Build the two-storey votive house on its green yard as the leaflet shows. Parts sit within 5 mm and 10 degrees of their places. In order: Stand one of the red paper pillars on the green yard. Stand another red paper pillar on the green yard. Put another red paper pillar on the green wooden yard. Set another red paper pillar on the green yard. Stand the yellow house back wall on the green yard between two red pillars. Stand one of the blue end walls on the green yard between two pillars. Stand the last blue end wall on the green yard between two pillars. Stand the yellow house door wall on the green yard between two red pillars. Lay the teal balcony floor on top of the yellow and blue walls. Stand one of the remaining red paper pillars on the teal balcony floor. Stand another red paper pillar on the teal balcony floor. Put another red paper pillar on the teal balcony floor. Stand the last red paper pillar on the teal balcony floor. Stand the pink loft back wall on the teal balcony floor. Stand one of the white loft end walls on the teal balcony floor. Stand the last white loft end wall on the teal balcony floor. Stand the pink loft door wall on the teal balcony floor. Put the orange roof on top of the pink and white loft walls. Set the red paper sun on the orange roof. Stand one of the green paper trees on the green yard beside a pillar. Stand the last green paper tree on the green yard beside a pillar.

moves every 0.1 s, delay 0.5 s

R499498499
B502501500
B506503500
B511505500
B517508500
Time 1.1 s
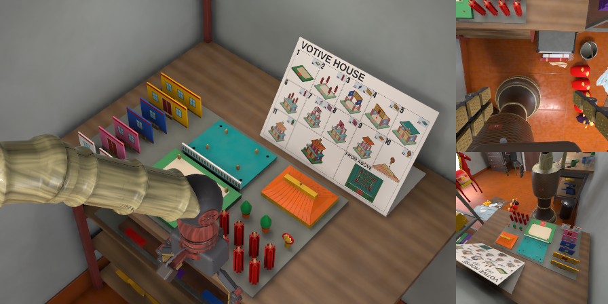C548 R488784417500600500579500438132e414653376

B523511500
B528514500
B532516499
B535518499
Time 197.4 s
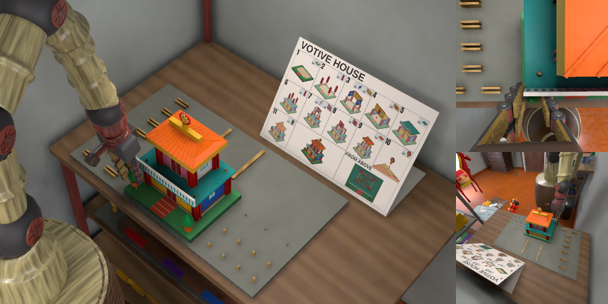C548 R440838535511598515576501435026e418674485

hold
R500501499
R500504499
R500506498
R500507498
R500506498
R500505499
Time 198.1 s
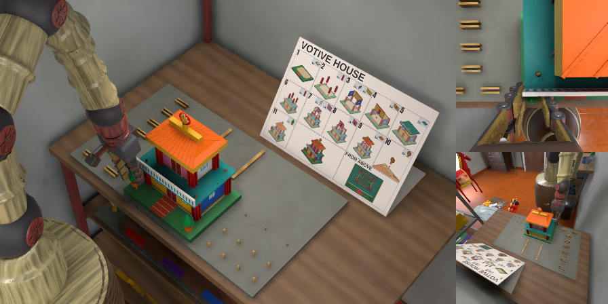C548 R440839535511598515576501435026e418675485

hold
hold
R500499499
hold
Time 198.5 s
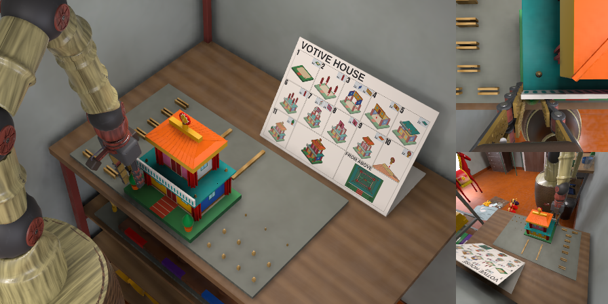C548 R440842534511598515576501435026e419677486

R500499499500500500511
hold
hold
hold
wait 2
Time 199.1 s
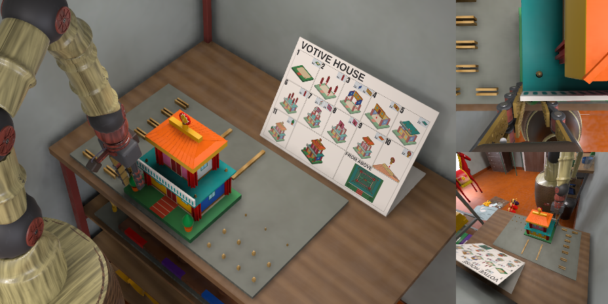C548 R440843535511598515576501435026e419679487

R500497498
R499493497
R498487496
R495476493
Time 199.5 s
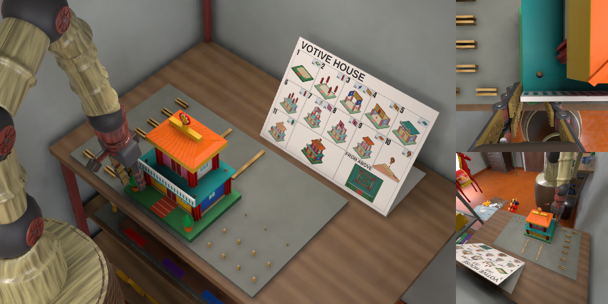C548 R440843535511598515576501435037e419679487

R493467491
R488461491
R483461493
R481467496
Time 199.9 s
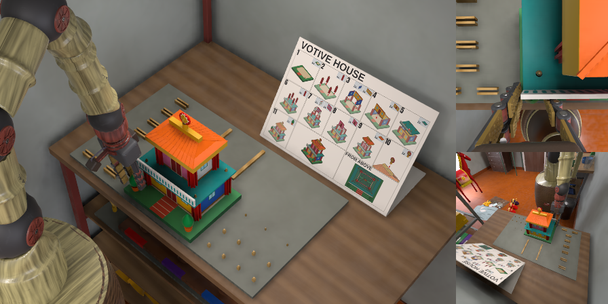C548 R440842534511598515576501435037e419678486

R482475498
R487483498
R492489499
R497494499
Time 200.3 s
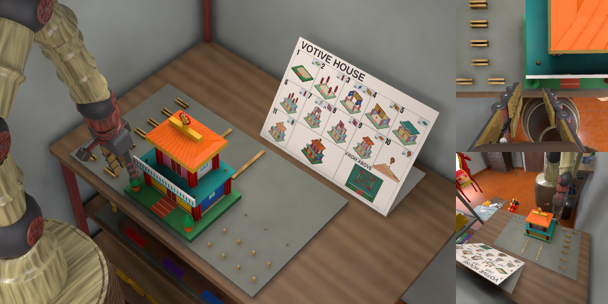C548 R436828531512598515576501435037e415667479

R499497499
hold
hold
hold
